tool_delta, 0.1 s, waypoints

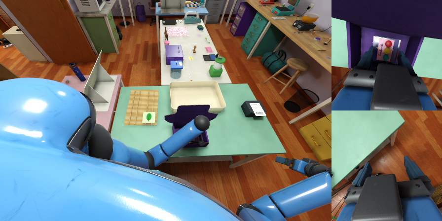R 620 664 119, 20 91 37, 88 0 -47, 94. L 166 731 337, -1 96 28, 100 0 3, 69. Base. Head 28 56. Camera 838, 0 83 56, 100 0 0

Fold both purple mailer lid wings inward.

R500500499 L506499478500500500500 B500499500 E499500
